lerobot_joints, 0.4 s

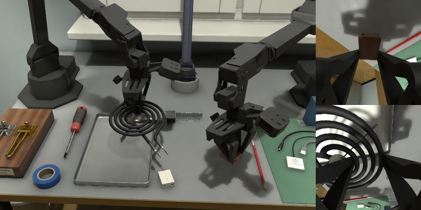R joints 56 10 103 6 65 -31, 267 -133 94, -6 8 -99, -99 9 7, 47. L joints 50 37 64 -12 81 95, 426 102 76, 14 15 -98, -69 72 1, 29. Camera 928 -56 559, -82 -4 -57, -5 100 0
{"right_j1.pos": 55.6, "right_j2.pos": 10.1, "right_j3.pos": 102.8, "right_j4.pos": 6.0, "right_j5.pos": 65.3, "right_j6.pos": -31.4, "right_grip.pos": 71, "left_j1.pos": 49.8, "left_j2.pos": 37.1, "left_j3.pos": 63.7, "left_j4.pos": -11.9, "left_j5.pos": 80.9, "left_j6.pos": 95.4, "left_grip.pos": 44}

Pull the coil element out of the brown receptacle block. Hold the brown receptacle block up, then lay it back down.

{"right_j1.pos": 55.8, "right_j2.pos": 7.5, "right_j3.pos": 107.3, "right_j4.pos": 3.7, "right_j5.pos": 61.2, "right_j6.pos": -15.8, "right_grip.pos": 56, "left_j1.pos": 49.1, "left_j2.pos": 42.5, "left_j3.pos": 56.3, "left_j4.pos": -10.8, "left_j5.pos": 79.1, "left_j6.pos": 78.7, "left_grip.pos": 29}
